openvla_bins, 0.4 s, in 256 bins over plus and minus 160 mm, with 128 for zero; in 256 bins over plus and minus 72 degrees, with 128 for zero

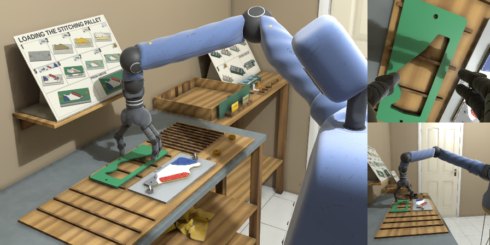R -164 106 1696, 4 92 38, 95 8 -30, 104, tips 0 -64 177, 15 63 178, -15 63 179. Base. Camera 826, -3 -92 -39

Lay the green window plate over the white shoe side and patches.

109 130 129 129 150 137 176 128 128 128 128 128 128 128 128 128 128 128 128
